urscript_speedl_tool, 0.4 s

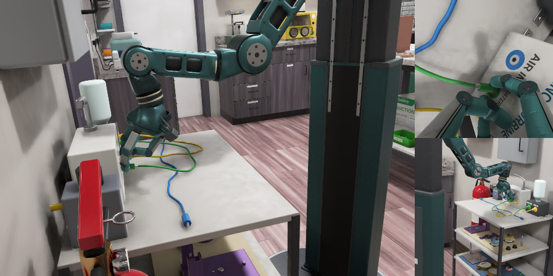R -203 303 721, -46 88 -11, -86 -47 -20, 34, tips 0 29 105, 19 11 152, -21 12 151. Base. Camera 350, -2 33 94, 100 7 0

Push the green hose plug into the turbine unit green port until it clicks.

speedl(in_tool([0.000, -0.007, -0.001, -0.02, 0.01, -0.01]), a=5)
rq_move(197)
set_thumb([0.000, 0.000, 0.004])
set_index([0.000, 0.000, 0.000])
set_middle([0.000, 0.000, 0.000])
set_base([0.000, 0.000, 0.000])
